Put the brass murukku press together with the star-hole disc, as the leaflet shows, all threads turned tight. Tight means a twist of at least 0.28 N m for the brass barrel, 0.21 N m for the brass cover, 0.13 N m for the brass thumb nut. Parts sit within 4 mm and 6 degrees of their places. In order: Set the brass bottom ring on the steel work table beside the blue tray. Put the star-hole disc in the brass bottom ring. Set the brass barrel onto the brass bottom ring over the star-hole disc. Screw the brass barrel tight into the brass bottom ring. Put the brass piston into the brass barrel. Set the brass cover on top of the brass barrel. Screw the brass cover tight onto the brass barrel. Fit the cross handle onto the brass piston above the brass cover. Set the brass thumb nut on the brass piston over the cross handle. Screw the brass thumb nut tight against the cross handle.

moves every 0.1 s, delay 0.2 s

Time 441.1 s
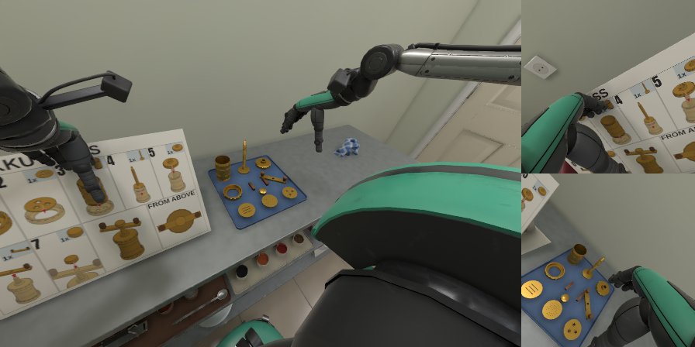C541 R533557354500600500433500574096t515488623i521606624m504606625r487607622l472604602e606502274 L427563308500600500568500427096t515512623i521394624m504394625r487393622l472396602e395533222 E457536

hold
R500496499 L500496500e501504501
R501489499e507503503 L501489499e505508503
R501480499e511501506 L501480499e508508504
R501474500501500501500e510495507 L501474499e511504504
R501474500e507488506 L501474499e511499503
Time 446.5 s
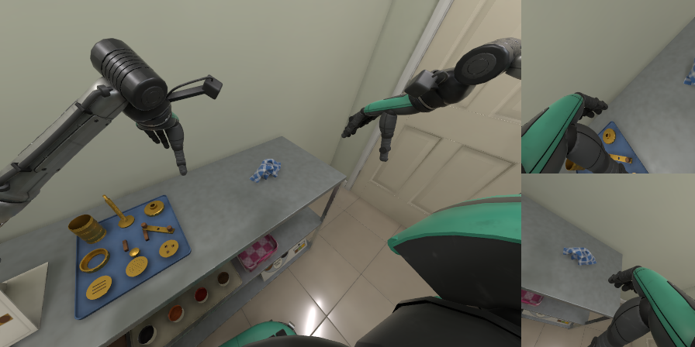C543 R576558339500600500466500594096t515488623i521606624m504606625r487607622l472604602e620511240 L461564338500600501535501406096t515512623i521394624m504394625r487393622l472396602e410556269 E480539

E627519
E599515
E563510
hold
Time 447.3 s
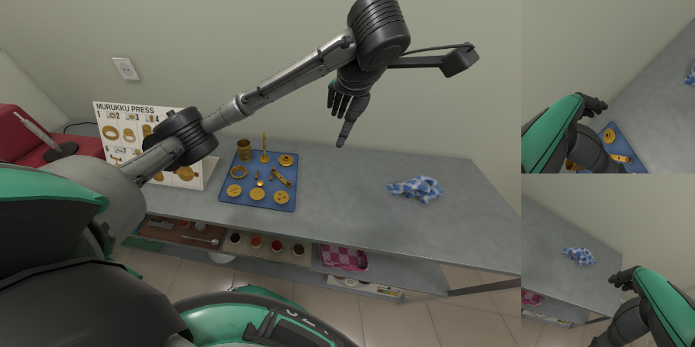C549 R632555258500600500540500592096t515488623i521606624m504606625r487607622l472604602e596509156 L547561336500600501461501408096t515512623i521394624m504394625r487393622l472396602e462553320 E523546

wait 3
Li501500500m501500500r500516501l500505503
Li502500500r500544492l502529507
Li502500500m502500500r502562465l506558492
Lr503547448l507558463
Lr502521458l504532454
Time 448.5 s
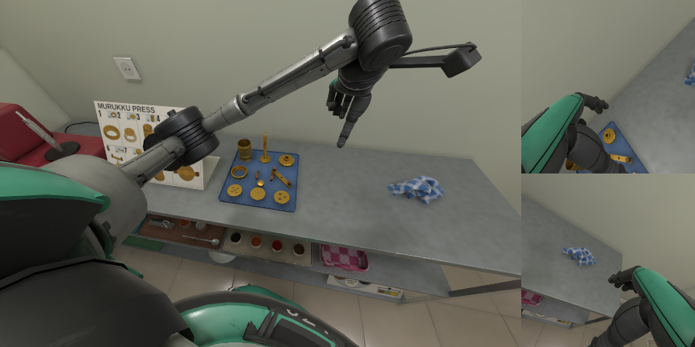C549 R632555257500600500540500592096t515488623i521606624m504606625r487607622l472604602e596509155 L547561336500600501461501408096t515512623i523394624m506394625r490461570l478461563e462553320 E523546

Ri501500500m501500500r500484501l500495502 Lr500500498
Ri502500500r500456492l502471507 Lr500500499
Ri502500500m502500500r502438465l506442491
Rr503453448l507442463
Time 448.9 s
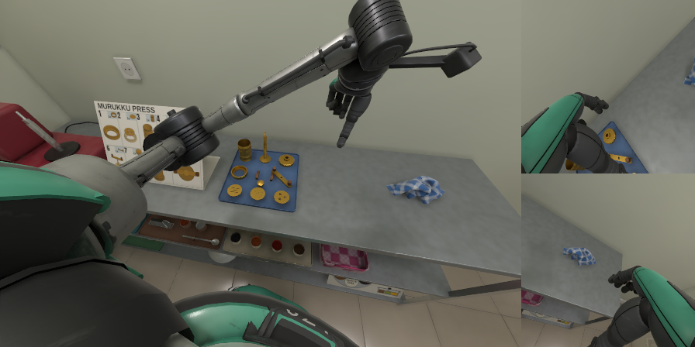C549 R632555257500600500540500592096t515488623i522605624m504606625r487596623l472600604e596509155 L547561336500600501461501408096t515512623i523394624m506394625r490460567l479461560e462553320 E523546

Rr502479458l505468455
Rl501493470
Rl500501487
R499500500t500501500i500495501m500498500r500501496 L499500500t500498500i501505501m500502500
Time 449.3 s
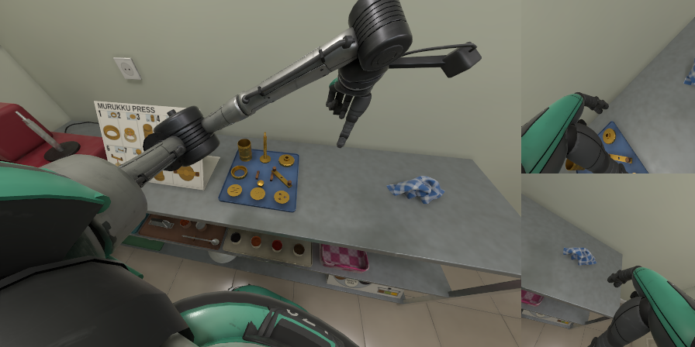C549 R632555257500600500540500592096t515488623i523606624m506606625r490539571l479538568e596509155 L547561336500600501461501408096t515512623i523394624m506394625r490460566l479461560e462553320 E523546

R492506507502501503500t500505501i500492501m500495500l500500497 L490508504500496500500t500493501i501508501m500507500
R482514515505503508500i501493501 L478518510500491500500t500489501i500507501m500512500
R473521523508505512500t500508501i501496500m500495500 L468526516500487500500t500493501i500505500m500505500
R467525528510507513500m500495500 L461531519500484500500t500496500i500504500m500505500
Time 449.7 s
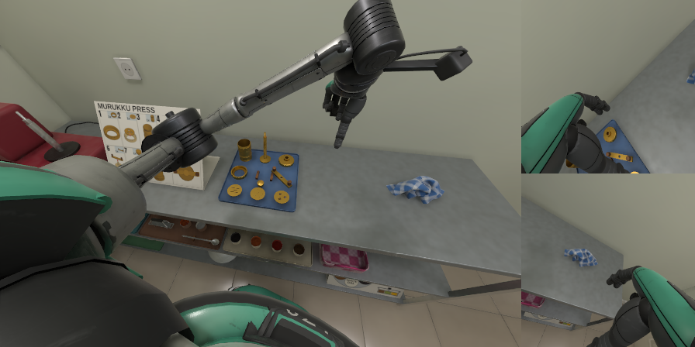C549 R629557260497600502541499591095t515491624i523599625m506603625r490540567l478539560e596509156 L544564337500600501465501406093t515508624i524401625m506398625r490460566l479461560e460554320 E523546

R465528529511507514500t500502501m500499500 L458534519500483500500t500496501m500503500l500500499
R464528529511506515500t500510501i499495500m500495500r500500498l501501498 L458534519500483501500t500501500i500501500m500501500
R465528529511507515500t500501500i499500500m500498500r500500499l501500500 L459533519500483501500t500499500m500501500e467511493
R466529530510507515500i500501500 L459533519500483500500e467509492
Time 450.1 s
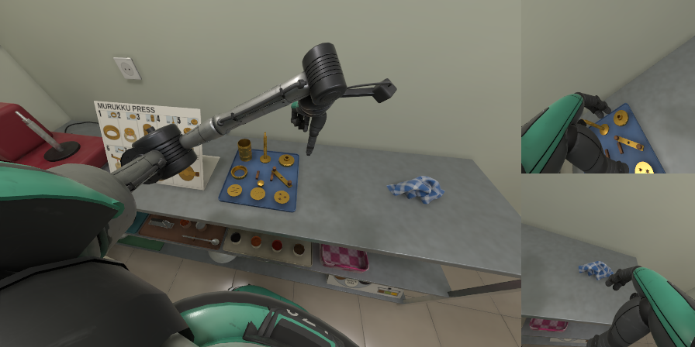C549 R616568271479596517550496587086t515496625i524596625m506599625r490540566l478539560e600510159 L528577344501600501486501401080t515500625i524406625m506405625r490460566l479461560e448561318 E523546

R465529530510507515500r500500501 L459534519500483500500t500499500e469509490
R465528529511507515500 L459534519500483500500
R464528529511507515500 L459534519500483501500
R465528529511507515500 L459534519500483501500
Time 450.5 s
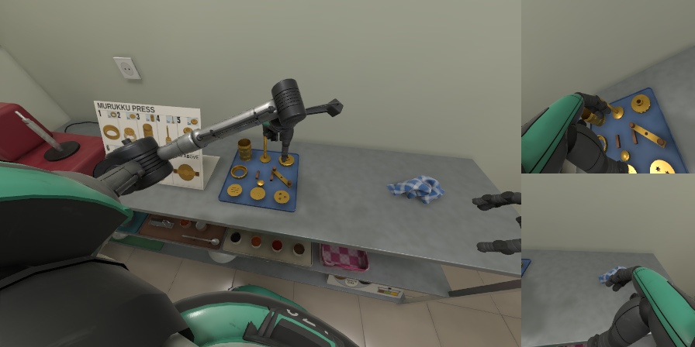C549 R600580285461586533559495581083t515498625i524596625m506596625r490540566l479539560e608515166 L511591352500600500511500401080t515500625i524406625m506406625r490460566l479461559e434566315 E523546

R466528529511507514500 L459533519500483500500
R468529529511507514500 L460532518500483500500
R469531528510507514500 L460532518500483500500e483502490
R470534526510507514500 L459533518500483500500e485501491
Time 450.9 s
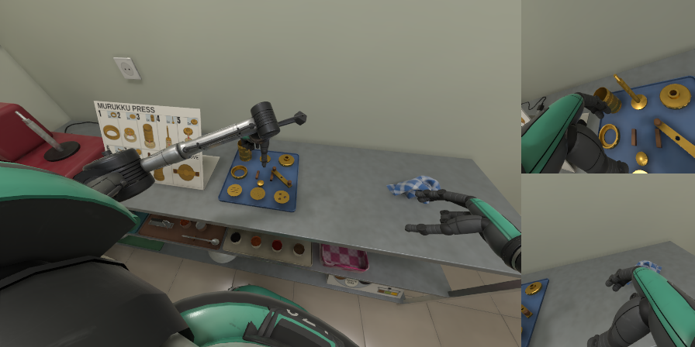C549 R585592298449570550567496574083t515498625i524596625m506596625r490540566l479539560e617530178 L494605360500600500535500406080t515500625i524406625m506406625r490460566l479461559e423569310 E523546

R472537525509506512500 L462531517500485500500e488501492
R473540524507504508500 L468527515500487500500
R477542522504503504500 L479516510500491500500
R480544520e487547525 L491507503
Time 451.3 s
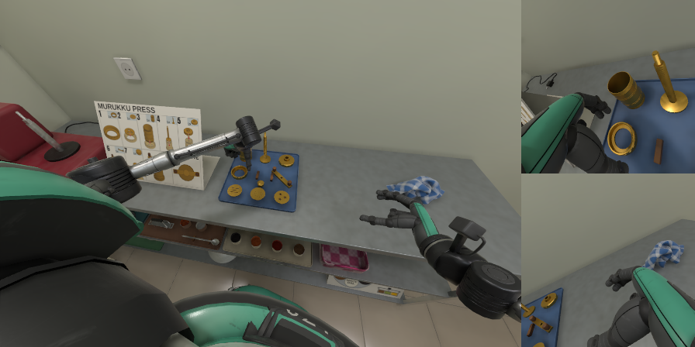C549 R572607309442552562573500568083t515498625i524596625m506596625r490540566l479539560e621546195 L478619368500600500556500417080t515500625i524406625m506406625r490460566l479461559e417570305 E523546

R485540516e483544513
R490533511e483537505
R496519506e489521501
R499509502
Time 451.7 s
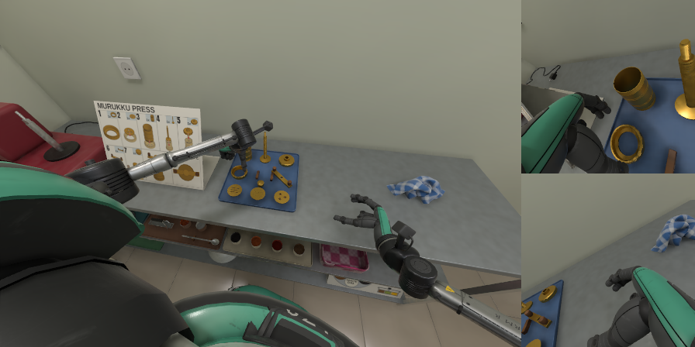C549 R564624317442550564574500567083t515498625i524596625m506596625r490540566l479539560e616564206 L474622369500600500560500420080t515500625i524406625m506406625r490460566l479461559e416571304 E523546

hold
hold
hold
hold
hold
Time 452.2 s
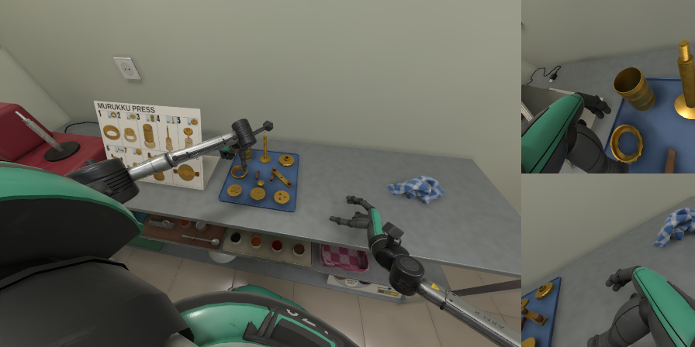C549 R564628318442550564574499567083t515498625i524596625m506596625r490540566l479539560e614570207 L474622369500600500560500420080t515500625i524406625m506406625r490460566l479461559e416571304 E523546

R501499499 L501499500
hold
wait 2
L499510499
L498521498
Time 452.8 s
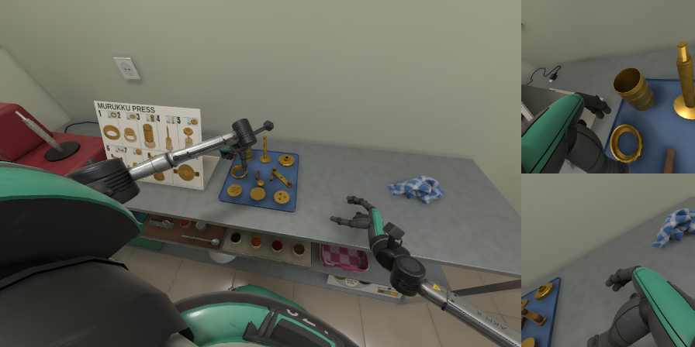C549 R564627318442550564574499567083t515498625i524596625m506596625r490540566l479539560e614569206 L474621369500600500560500420080t515500625i524406625m506406625r490460566l479461559e416571305 E523546

L498525498
L498522498
L499519499
L500517499
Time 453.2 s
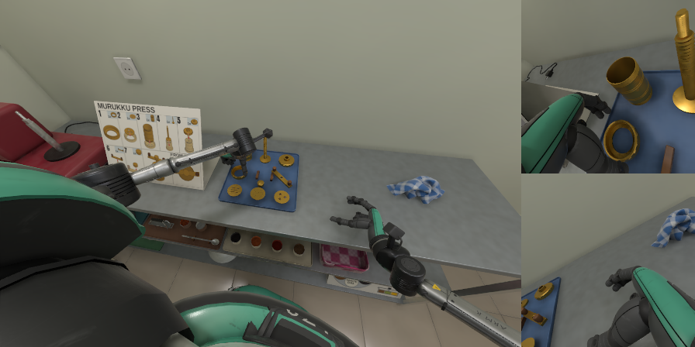C549 R564628318442550564574499567083t515498625i524596625m506596625r490540566l479539560e614569206 L474629369500600500560500420080t515500625i524406625m506406625r490460566l479461559e416573303 E523546

L500515500
L500515499500500500500
hold
L499513499m501499503
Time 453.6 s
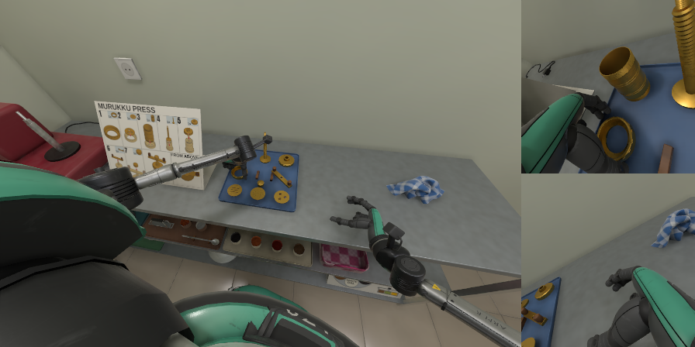C549 R564627318442550565574499567083t515498625i524596625m506596625r490540566l479539560e614570207 L473634370500600501560501420079t515500625i524406625m505407624r490460566l479461559e417575303 E523546

L499513499m501499503
Lm502498504
L500511498
L500504498m502497504
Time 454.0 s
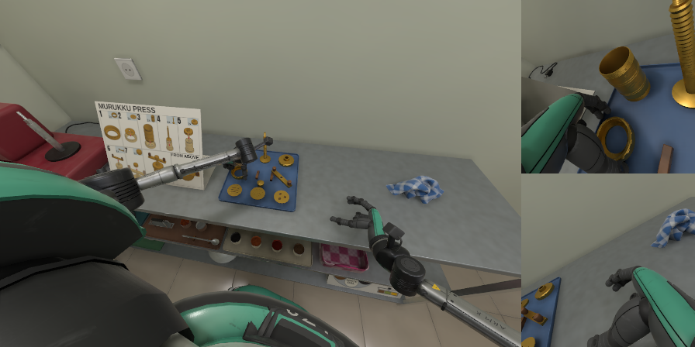C549 R564627318442550565574499567083t515498625i524596625m506596625r490540566l479539560e613570207 L473635370498600503560504420079t515500625i524406625m505407623r490460566l479461559e418576303 E523546

L500498499e496494502
L499498500m501498503
L499499501
hold
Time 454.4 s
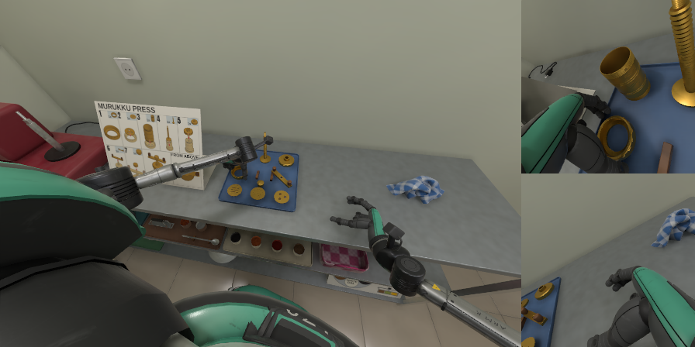C549 R564628318442550564574499567083t515498625i524596625m506596625r490540566l479539560e614570207 L473634369499600502560502420080t515500625i524406625m507405627r490460566l479461559e417575303 E523546

Lm500498500
Lt500498500i500502500m500497499
Lt500493500i500508500m499503498
Lt500489500i500512500m499508498
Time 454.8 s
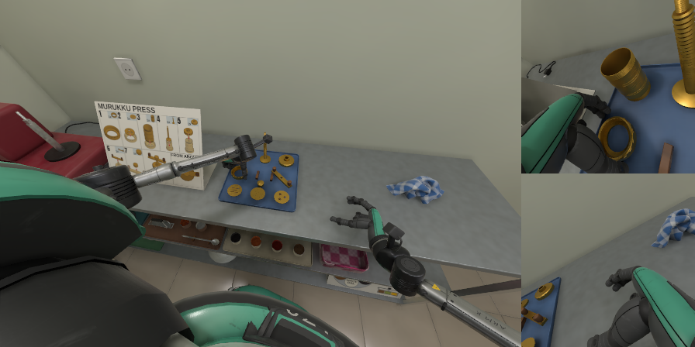C549 R564628318442550564574499567083t515498625i524596625m506596625r490540566l479539560e614570207 L473633369500600501560501420080t515500625i524406625m507405627r490460566l479461559e417574303 E523546

Lt500489500i500512500m499510499
Lt500502500i500512500m500512500
Li500499500m500512500
Lt500500499i499499500m500504500
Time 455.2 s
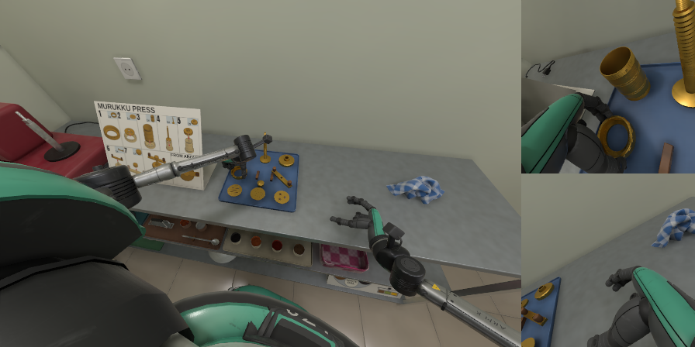C549 R564628318442550564574499567083t515498625i524596625m506596625r490540566l479539560e614570207 L473634369500600500560500420064t515493625i524415626m506413625r490460566l479461559e417574303 E523546

Lt501489500i499500500m500499500r500500499
Lt501481500i499506500m500500499r500500497l500500498
Lt501479499i500509499m500505498l501500497
L500498500t500483499m500507498r500500497
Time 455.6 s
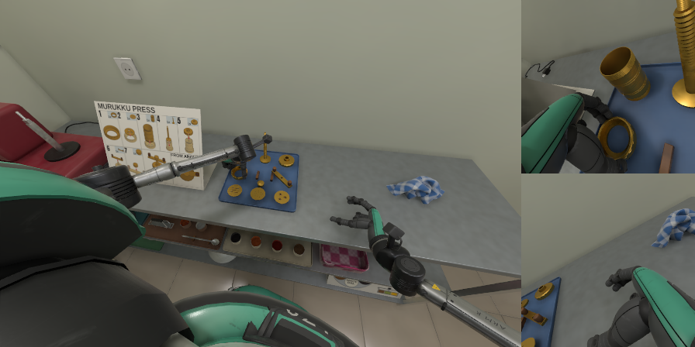C549 R564628318442550564574499567083t515498625i524596625m506596625r490540566l479539560e614570207 L473634369500600500560500420063t515494624i523416626m506417626r490460566l479461559e417574303 E523546

L500487500t500483499i499511499m500510499r500500497l501499497
L502475499500501500500m500509499r500500497
L511466495500507500500t501483498i499511499m500509499r500500497l500500498
L523462490500515500500t501482497r500499497l500500498
